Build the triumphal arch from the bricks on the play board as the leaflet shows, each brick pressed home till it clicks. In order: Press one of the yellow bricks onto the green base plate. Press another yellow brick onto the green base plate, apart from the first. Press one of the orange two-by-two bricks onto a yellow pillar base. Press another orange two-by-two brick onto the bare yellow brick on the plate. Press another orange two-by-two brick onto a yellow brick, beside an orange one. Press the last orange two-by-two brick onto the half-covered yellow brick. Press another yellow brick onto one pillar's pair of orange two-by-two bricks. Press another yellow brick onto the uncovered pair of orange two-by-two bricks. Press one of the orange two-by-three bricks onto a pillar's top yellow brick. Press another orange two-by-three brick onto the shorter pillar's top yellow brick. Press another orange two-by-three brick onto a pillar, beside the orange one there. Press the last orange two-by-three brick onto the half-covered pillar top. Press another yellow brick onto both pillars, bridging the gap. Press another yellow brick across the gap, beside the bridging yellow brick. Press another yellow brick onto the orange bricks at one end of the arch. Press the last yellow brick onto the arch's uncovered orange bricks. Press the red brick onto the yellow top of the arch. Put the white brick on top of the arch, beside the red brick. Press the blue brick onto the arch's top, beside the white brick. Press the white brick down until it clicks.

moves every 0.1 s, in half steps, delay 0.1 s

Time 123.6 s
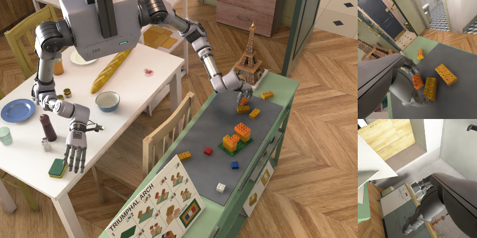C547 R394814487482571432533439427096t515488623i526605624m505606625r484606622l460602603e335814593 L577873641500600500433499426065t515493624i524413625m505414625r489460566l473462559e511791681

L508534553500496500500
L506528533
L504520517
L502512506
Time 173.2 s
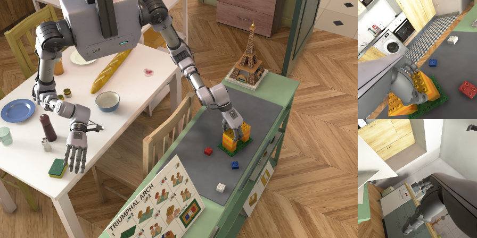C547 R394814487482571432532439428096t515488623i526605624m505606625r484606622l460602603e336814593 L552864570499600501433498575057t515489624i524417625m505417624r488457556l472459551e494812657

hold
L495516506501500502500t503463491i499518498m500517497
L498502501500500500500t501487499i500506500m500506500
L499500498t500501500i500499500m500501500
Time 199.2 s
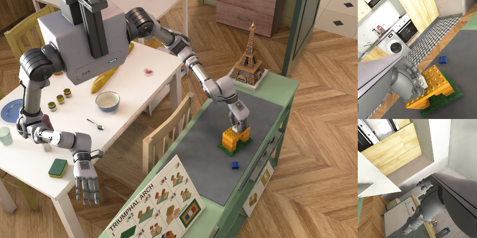C547 R411814451496571430547439436096t515488623i526605624m505606625r484606622l460602603e332814543 L560860578501600499432501574025t514473624i522433625m505433625r488458556l472460552e491795657

L500498500t500501500i500499500m500501500r500501500
L500498500m500499500r500501500
L500494500
L499486498t500500499i500499500m500499500
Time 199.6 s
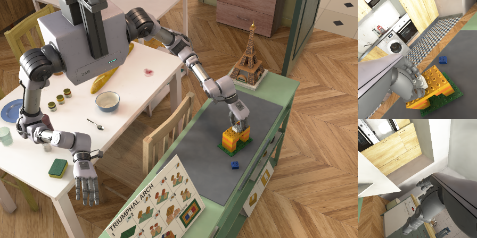C547 R411814451496571430547439436096t515488623i526605624m505606625r484606622l460602603e332814543 L560860578501600499432501574030t514476624i522431625m505431625r488458556l472460552e492795657

L499470494500496500500t500502500i500498500m500498500
L500458485500490500500t500507500i501493500m500493500r500501503l500501502
L500462474500482500500t500509500i501490500m500490500r500501505l500501504
L497474464500474500500r500500506l501502505
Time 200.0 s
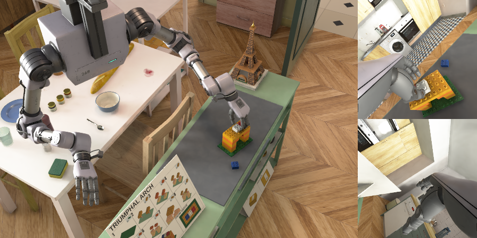C547 R411814451496571430547439436096t515488623i526605624m505606625r484606622l460602603e332814543 L560853576501600499429501570038t514480624i523427625m505427625r488459558l472461553e493792658

L494492457501468502500t501504500i500497500m500497500r500501506l500501505
L494504452500468500500r500501505l500501504
L494516452500466500500
L494524452502466499500
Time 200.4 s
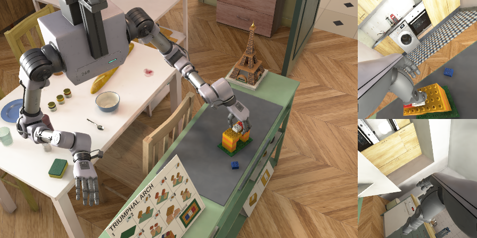C547 R411814451496571430547439436096t515488623i526605624m505606625r484606622l460602603e333814543 L559852566501600499415501553049t515485624i523422625m505421625r489460565l473462559e487804646

L494534452503466501500
L494542450501466502500
L496548451500466500500
L495552454502466499500
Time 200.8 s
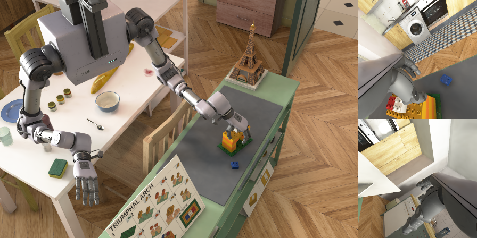C547 R411814451496571430547439436096t515488623i526605624m505606625r484606622l460602603e333814543 L558859556499600499404500529049t515485624i523422625m505422625r489460566l473462559e478814624

L494556452502466499500
L494556450502466499500
L496552456500470500500
L497548464500474500500
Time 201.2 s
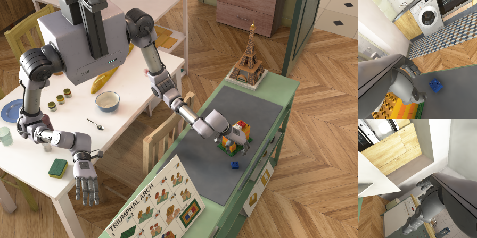C547 R411814451496571430547439436096t515488623i526605624m505606625r484606622l460602603e333814543 L557871546499600500400499505049t515485624i523422625m505422625r489460566l473462559e473817605

L498542475499482498500
L497534484501488497500
L499524492500494500500
L499514498
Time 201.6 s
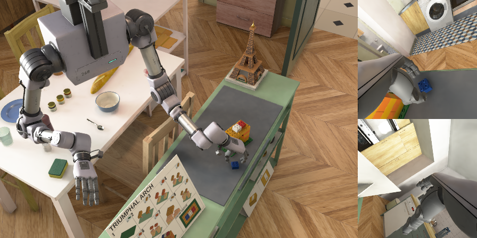C547 R411814451496571430547439436096t515488623i526605624m505606625r484606622l460602603e332814543 L557879541500600500400500493049t515485624i523422625m505422625r489460566l473462559e473815595

hold
L501502502
hold
hold
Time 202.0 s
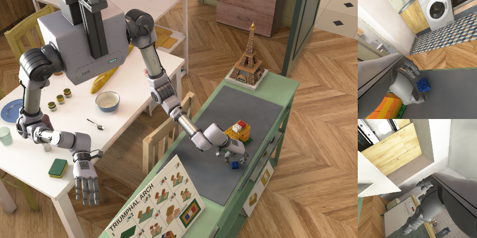C547 R411814451496571430547439436096t515488623i526605624m505606625r484606622l460602603e332814543 L557880541500600500400500492049t515485624i523422625m505422625r489460566l473462559e473815594

L501508502t500498500i500502500m500502500
L502516504t500495500i500505500m500505500
L501518502m500505500
L501516502t500496500i500505500m500505500
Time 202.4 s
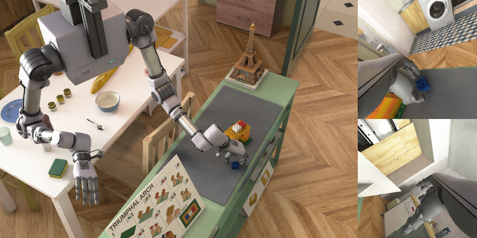C547 R411814451496571430547439436096t515488623i526605624m505606625r484606622l460602603e332814543 L557882542500600500400500492043t515483624i523425625m505425625r489460566l473462559e473815594

L500512500t500496500i500505500m500505500
L500508500i500505500m500505500
Lt500497500i500505500m500505500
Lt500497500i500505500m500505500
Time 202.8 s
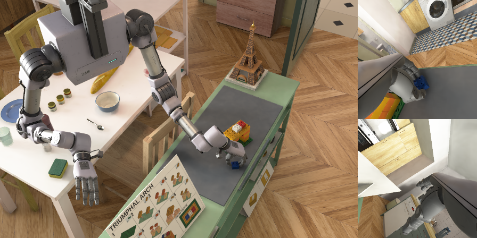C547 R411814451496571430547439436096t515488623i526605624m505606625r484606622l460602603e332814543 L557885541500600500400500492032t515478624i522431625m505432625r489460566l473462559e474815593

Lt500496500i500505500m500505500
Lt500501500i500505500m500501500
L500498500t501485497i499507498m500507497r500500499l500500499
L499492503t503468489i499514495m500515493r500500497l500500498
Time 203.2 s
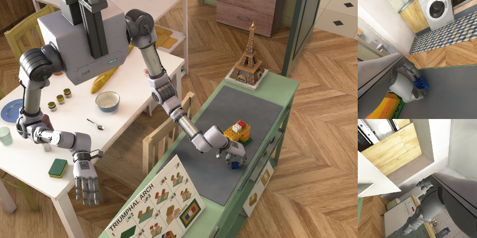C547 R411814451496571430547439436096t515488623i526605624m505606625r484606622l460602603e332814543 L557884541500600500400500492029t515479624i522435626m505434626r489460566l473462559e474815593

L499474507500506500500t505456481i498520492m500520490l500500497
L500456515500514500500r500500497
L499436527500522500500t505458481i498523491m500522490r500500497l500500498
L498422536500528500500l500500498
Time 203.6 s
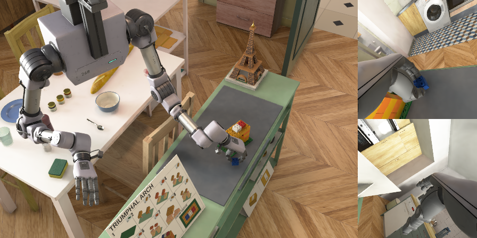C547 R411814451496571430547439436096t515488623i526605624m505606625r484606622l460602603e332814543 L557878544500600500400500499025t515475624i522435625m505435625r489460562l473462556e473816597

L498416540500534500500r500500497l500500498
L498414545500538500500
L496420545500540500500r500499497l500499498
L497428547500540500500
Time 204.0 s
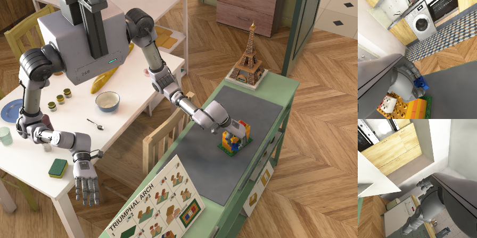C547 R411814451496571430547439436096t515488623i526605624m505606625r484606622l460602603e332814542 L556858554501600500404501528025t515475624i522435625m505435625r489460559l473462554e474816618

L499446546501540502500
L498464545501538502500r500499499l500499498
L498480545500540500500
L496492545500538500500
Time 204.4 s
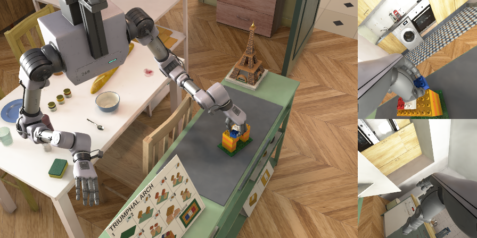C547 R411814451496571430547439436096t515488623i526605624m505606625r484606622l460602603e332814542 L555850562501600500414500551025t515475624i522435625m505435625r488459557l473461552e481811635

L497500543501534502500r500499499l500499499
L498506536499530503500
L500512524498522501500
L499514518498514501500
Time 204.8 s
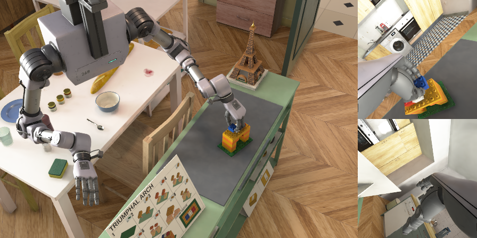C547 R411814451496571430547439436096t515488623i526605624m505606625r484606622l460602603e332814542 L555850570500600500429500571025t515475624i522435625m505435625r488458556l472460551e490798653

L500512509500506500500
L502508504500502500500
hold
hold
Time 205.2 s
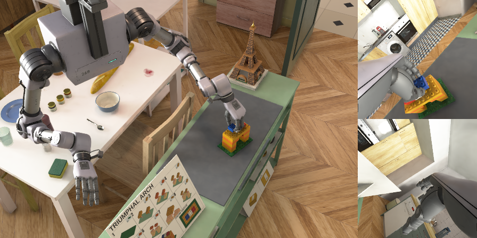C547 R411814451496571430547439436096t515488623i526605624m505606625r484606622l460602603e332814543 L555852572500600500432500574025t515475624i522435625m505435625r488458556l472460550e491795656

hold
L499504498498500501500
L499508498497500503500
L501518497
L502524499
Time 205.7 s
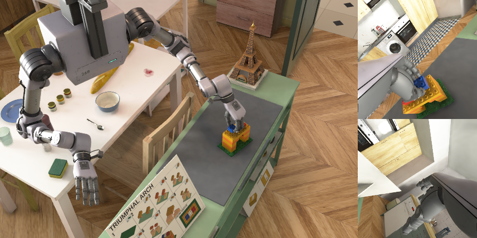C547 R411814451496571430547439436096t515488623i526605624m505606625r484606622l460602603e332814543 L555853572499600499432500574025t515475624i522435625m505435625r488458556l472460550e491796656

L500524500
L500516500t507458480
L501510502
L501506502
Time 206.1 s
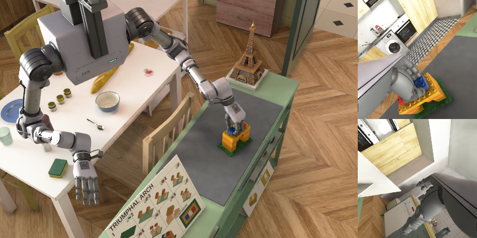C547 R411814451496571430547439436096t515488623i526605624m505606625r484606622l460602603e332814543 L555858572499600499432500574025t516475624i522435625m505435625r488458556l472460550e488799653

L503504501
L504504500
L501504502
L497504503
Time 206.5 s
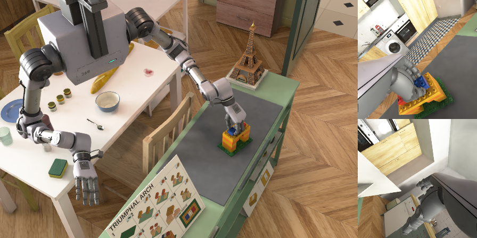C547 R411814451496571430547439436096t515488623i526605624m505606625r484606622l460602603e332814543 L555858572499600499432500574025t517475624i522435625m505436625r488458556l472460550e488799653

L496504506
L494504507t504458481m500521490
L495504502
L497504497
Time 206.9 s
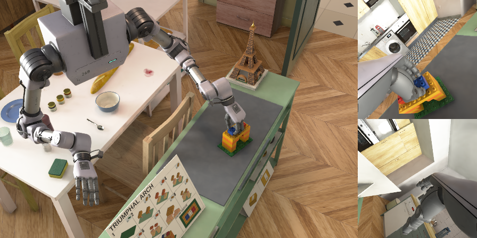C547 R411814451496571430547439436096t515488623i526605624m505606625r484606622l460602603e332814543 L555858572499600499432500574025t516475624i522435625m505435625r488458556l472460550e488798654

L497508499
L497512503501500502500
L495518504
L494524507503500503500
